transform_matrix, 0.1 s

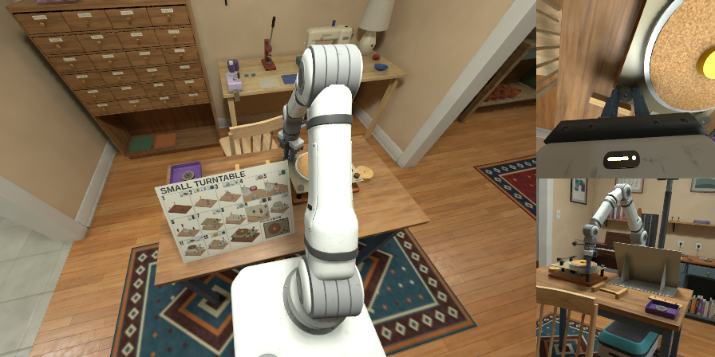R 607 -72 902, 0 -1 -100, -88 -48 0, 24. Base. Head -11 51. Camera -2 136 1546, 61 -11 -78, -18 -98 0
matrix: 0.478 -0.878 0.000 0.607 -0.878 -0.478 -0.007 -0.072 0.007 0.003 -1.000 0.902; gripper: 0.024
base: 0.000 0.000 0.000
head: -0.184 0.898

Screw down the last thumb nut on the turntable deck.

matrix: -0.043 -0.999 0.008 0.607 -0.999 0.043 -0.003 -0.071 0.002 -0.008 -1.000 0.902; gripper: 0.014
